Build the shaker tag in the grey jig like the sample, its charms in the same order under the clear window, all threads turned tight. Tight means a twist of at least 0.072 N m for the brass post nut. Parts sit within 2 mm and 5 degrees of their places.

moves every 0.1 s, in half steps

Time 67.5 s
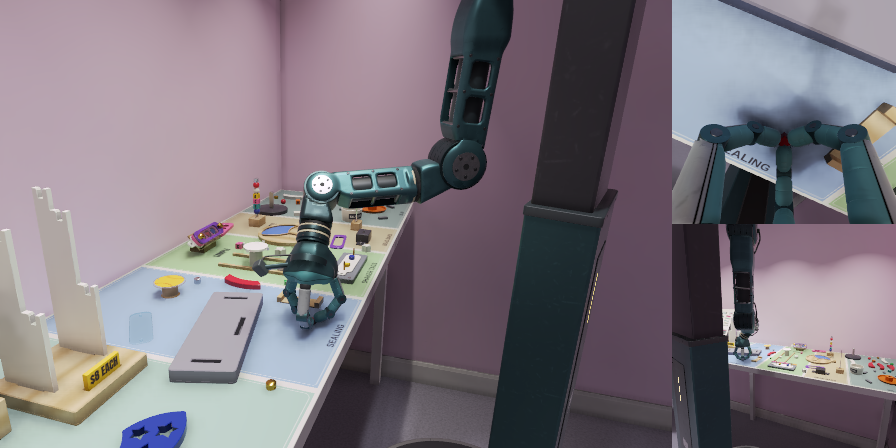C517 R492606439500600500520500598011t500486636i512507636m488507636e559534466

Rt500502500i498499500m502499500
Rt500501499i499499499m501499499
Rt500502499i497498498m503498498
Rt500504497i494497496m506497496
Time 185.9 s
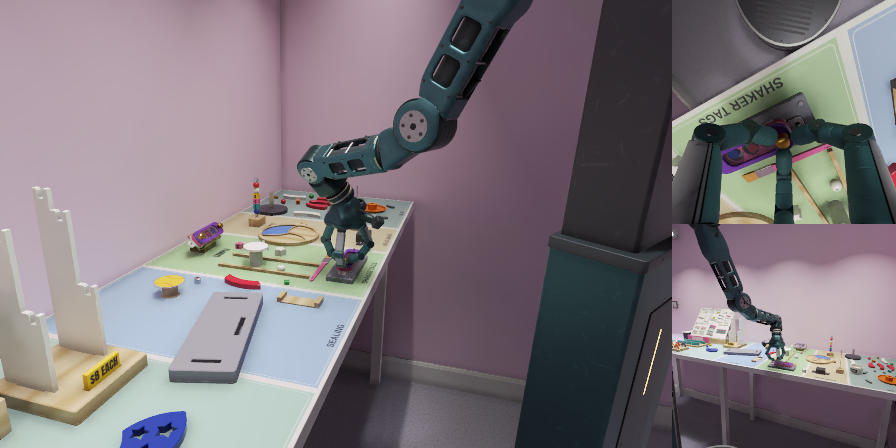C517 R508599495499600499408499461018t500483636i515509636m485509636e541516452

R502500500502456500500
hold
hold
hold
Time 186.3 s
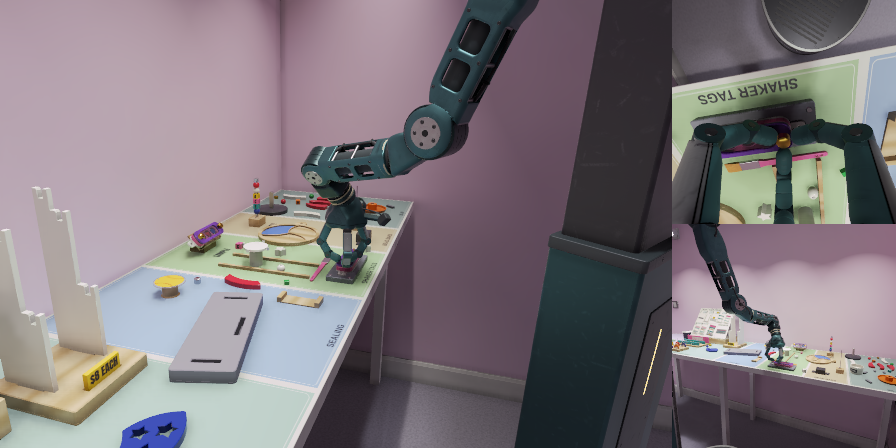C517 R508599495500600499417499444018t500483636i515509636m485509636e544518449

hold
hold
R500500498
R500500498
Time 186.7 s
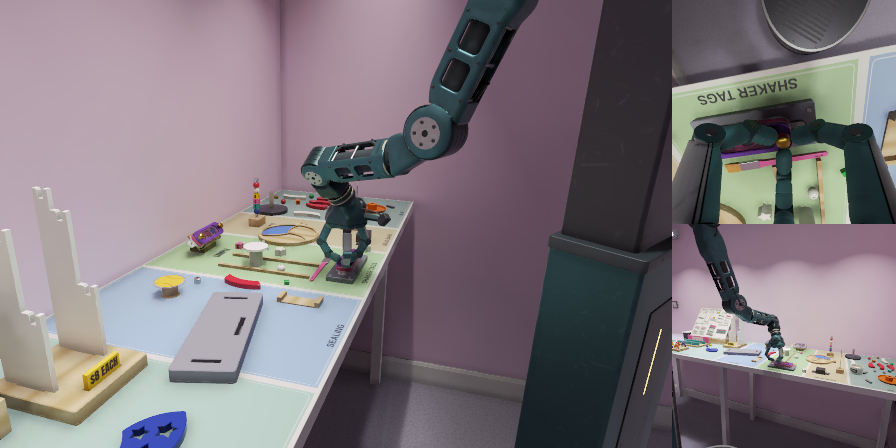C517 R508599495500600500417499444018t500483636i515509636m485509636e544518449

hold
hold
Rt500505500i496498500m504498500
R500500500500502500500
R502500500500506500500t500499500i496497500m504498500
